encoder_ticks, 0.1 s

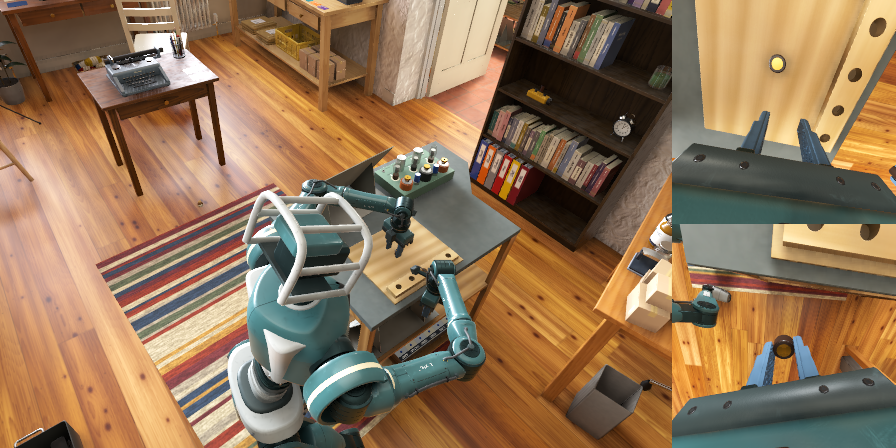R joints 82 6 -92 73 -96 84 124, 488 30 74, -1 2 -100, 84 55 0, 27. L joints 76 50 -78 90 -99 91 -129, 503 286 97, -1 1 -100, 21 -98 -1, 40. Torso joints 358. Base. Camera -196 -571 1282, 33 63 -70, 91 -42 5
2983,2116,1000,2880,956,3007,3464,27,2912,2619,1155,3066,920,3089,576,40,358,0,0,2048

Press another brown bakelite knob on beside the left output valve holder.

2983,2116,1000,2880,956,3007,3464,18,2895,2585,1150,2941,901,3050,532,40,358,0,0,2048
